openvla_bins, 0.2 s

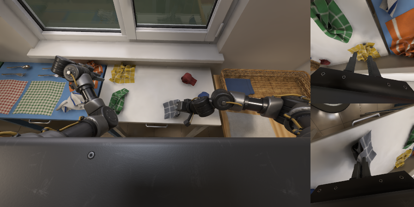R 129 30 747, -40 8 91, -90 -20 -38, 3. L -327 -154 749, 39 4 92, -69 -65 32, 31. Base. Head 0 64. Camera 1538, 0 -43 -90

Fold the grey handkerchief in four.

141 132 134 128 123 132 11 128 128 128 128 128 128 72 128 128 128 128 128
